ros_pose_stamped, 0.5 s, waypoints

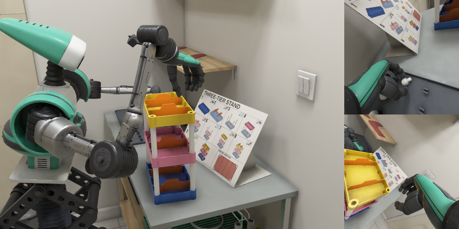R 478 -246 423, 12 10 -99, 75 64 16, 29, tips 15 25 124, 21 69 125, 4 69 125, -12 70 122, -28 72 109. L 507 362 32, -10 -14 -99, -81 59 0, 29, tips 15 -25 124, 24 -69 126, 6 -68 125, -10 -40 66, -22 -39 60. Base. Camera 321 -1188 694, 12 93 -34, 99 -14 -4
right_pose: {position: {x: 0.4783, y: -0.2461, z: 0.4227}, orientation: {x: 0.418, y: 0.905, z: 0.073, w: 0.034}}
right_gripper: {position: 0.0294}
right_thumb: {thumb_x: 0.0151, thumb_y: 0.0248, thumb_z: 0.1245}
right_index: {index_x: 0.0209, index_y: 0.0691, index_z: 0.1251}
right_middle: {middle_x: 0.0041, middle_y: 0.0695, middle_z: 0.1249}
right_ring: {ring_x: -0.0124, ring_y: 0.0701, ring_z: 0.1217}
right_little: {little_x: -0.0275, little_y: 0.0721, little_z: 0.1094}
left_pose: {position: {x: 0.5067, y: 0.3618, z: 0.0320}, orientation: {x: 0.453, y: -0.888, z: 0.040, w: 0.074}}
left_gripper: {position: 0.0288}
left_thumb: {thumb_x: 0.0149, thumb_y: -0.0250, thumb_z: 0.1241}
left_index: {index_x: 0.0242, index_y: -0.0693, index_z: 0.1260}
left_middle: {middle_x: 0.0062, middle_y: -0.0684, middle_z: 0.1252}
left_ring: {ring_x: -0.0099, ring_y: -0.0403, ring_z: 0.0660}
left_little: {little_x: -0.0217, little_y: -0.0387, little_z: 0.0597}
base: {forward: 0.0000, left: 0.0000, turn_left: 0.000}

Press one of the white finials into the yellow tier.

right_pose: {position: {x: 0.4782, y: -0.2462, z: 0.4225}, orientation: {x: 0.418, y: 0.905, z: 0.073, w: 0.033}}
right_gripper: {position: 0.0298}
right_thumb: {thumb_x: 0.0151, thumb_y: 0.0249, thumb_z: 0.1245}
right_index: {index_x: 0.0209, index_y: 0.0690, index_z: 0.1255}
right_middle: {middle_x: 0.0041, middle_y: 0.0690, middle_z: 0.1254}
right_ring: {ring_x: -0.0124, ring_y: 0.0700, ring_z: 0.1217}
right_little: {little_x: -0.0274, little_y: 0.0720, little_z: 0.1094}
left_pose: {position: {x: 0.5057, y: 0.3609, z: 0.0246}, orientation: {x: 0.453, y: -0.888, z: 0.040, w: 0.074}}
left_gripper: {position: 0.0198}
left_thumb: {thumb_x: 0.0149, thumb_y: -0.0290, thumb_z: 0.1241}
left_index: {index_x: 0.0232, index_y: -0.0623, index_z: 0.1250}
left_middle: {middle_x: 0.0062, middle_y: -0.0635, middle_z: 0.1252}
left_ring: {ring_x: -0.0099, ring_y: -0.0404, ring_z: 0.0660}
left_little: {little_x: -0.0215, little_y: -0.0386, little_z: 0.0597}
